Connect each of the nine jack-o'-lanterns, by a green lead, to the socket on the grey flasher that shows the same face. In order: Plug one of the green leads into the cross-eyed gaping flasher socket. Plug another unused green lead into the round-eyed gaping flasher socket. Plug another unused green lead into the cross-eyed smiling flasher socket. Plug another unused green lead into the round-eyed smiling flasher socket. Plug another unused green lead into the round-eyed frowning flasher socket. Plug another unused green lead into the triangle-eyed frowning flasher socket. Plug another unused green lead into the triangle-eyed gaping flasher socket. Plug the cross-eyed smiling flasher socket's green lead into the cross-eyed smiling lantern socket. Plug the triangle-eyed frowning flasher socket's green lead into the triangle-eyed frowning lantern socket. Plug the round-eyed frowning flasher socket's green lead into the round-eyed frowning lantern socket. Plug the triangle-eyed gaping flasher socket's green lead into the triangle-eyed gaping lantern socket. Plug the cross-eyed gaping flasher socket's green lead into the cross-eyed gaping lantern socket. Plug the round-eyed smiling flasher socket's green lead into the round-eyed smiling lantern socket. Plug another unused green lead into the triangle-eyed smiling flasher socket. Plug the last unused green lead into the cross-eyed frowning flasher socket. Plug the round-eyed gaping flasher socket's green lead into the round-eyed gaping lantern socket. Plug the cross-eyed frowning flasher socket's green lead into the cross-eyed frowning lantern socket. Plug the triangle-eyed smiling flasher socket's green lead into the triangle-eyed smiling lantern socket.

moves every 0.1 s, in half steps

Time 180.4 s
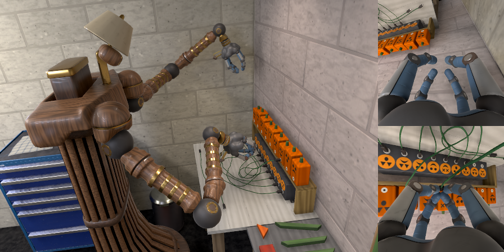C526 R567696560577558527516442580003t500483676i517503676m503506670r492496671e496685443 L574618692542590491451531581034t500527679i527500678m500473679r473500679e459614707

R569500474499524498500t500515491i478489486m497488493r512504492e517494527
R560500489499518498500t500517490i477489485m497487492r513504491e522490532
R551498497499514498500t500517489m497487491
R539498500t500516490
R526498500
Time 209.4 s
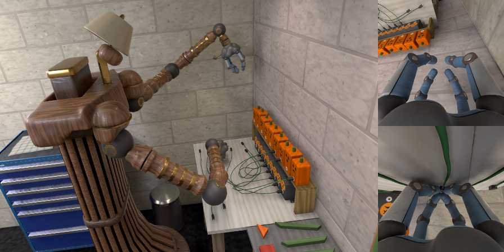C526 R529737628522565573449444565005t500484675i516505676m502509672r492498672e505687473 L574618692542590491451531581034t500527679i527500678m500473679r473500679e459614707

Rt500506497i488491494m498496498r504502498
R499496498t500503499i492491496m498500501r500502500
R499486498t500504498i490491495m498498500r502502499
R499472496i491491496m498499500r501502500e512484502
R498454494502504499500r502502499e511484500
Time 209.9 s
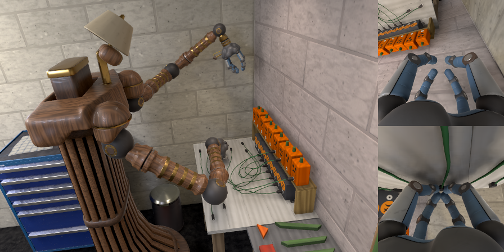C526 R530734628522565573449444565008t500482677i517503677m501510673r490498673e506685473 L574618692542590491451531581034t500527679i527500678m500473679r473500679e459614707

R500438489502510499500e507488497
R503426475502516499500e504490490
R509420458501520497500t500507497i490492494m499497498r504502498
R515424440501520497500t500507496
R520432425502520499500t500509495i487492492m499494496r507502496
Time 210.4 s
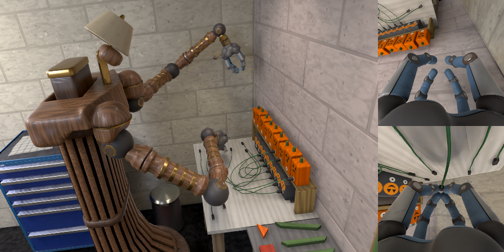C526 R532715619534563569459444572008t500482677i517503677m501510673r490498673e507683466 L574618692542590491451531581034t500527679i527500678m500473679r473500679e459614707

R522444416502522499500t500511493i484491490m499492494r509502494
R523452411501522497500t500513492i481491488m499489492r511502492
R525456410499522498500t500514492i479491487m498487492r513502491e486490443
R525456410499522498500t500516490i476491484m498485490r515503489e487486445
R526458408501522497500r514503490e480492445
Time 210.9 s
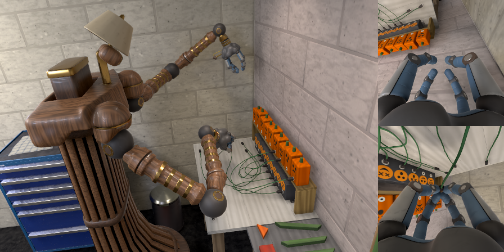C526 R540701595549562562474443578004t500483676i516503677m502507671r493496671e502682450 L574618692542590491451531581034t500527679i527500678m500473679r473500679e459614707

R525462406501522497500t500516490r514504490e478494444
R527466405500522500500i476490484
R528472403500522500500
R527482401499522498500
R527488401499524498500e462502444
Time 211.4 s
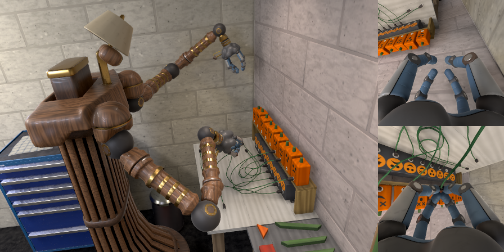C526 R548693568561561551490443581004t500483676i516503677m502507671r493496671e493681434 L574618692542590491451531581034t500527679i527500678m500473679r473500679e459614707

R527496401501524497500e457504446
R529502400499522498500
R527506401499522498500t500514492i479489487m498489493r511504493
R527508401499522498500t500512493i483489490m498493496r508504495
R530508404499522498500t500508496i491490495m498500500r501504500e454506460
